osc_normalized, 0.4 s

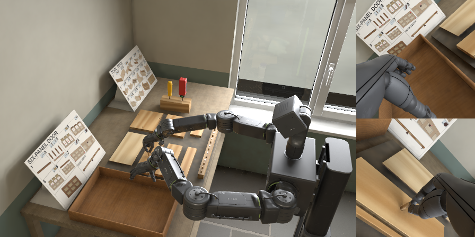R 744 -201 874, 3 0 -100, 100 1 3, 0, tips 11 35 104, 14 44 105, 5 37 56, -8 35 50, -18 34 45. L 666 66 955, 1 -1 -100, -100 -1 -1, 81, tips 12 10 103, 18 -89 104, 4 -90 106, -10 -90 103, -24 -88 86. Base. Camera 201 1147 2134, 22 -78 -58, -96 -28 2

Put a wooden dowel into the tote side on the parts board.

[-0.003, -0.001, -0.008, 0.000, 0.000, 0.000, 1.00, 0.006, -0.011, 0.003, 0.003, 0.007, 0.000, 0.000, 0.000, 0.000, 0.000, 0.000, 0.006, 0.000, 0.000, 0.000, 0.000, 0.000, 0.000, 0.000, 0.000, 0.000, -1.00, 0.000, 0.000, 0.000, 0.000, 0.000, 0.000, 0.000, 0.000, 0.000, 0.000, 0.000, 0.000, 0.000, 0.000, 0.000, 0.000, 0.000, 0.000]
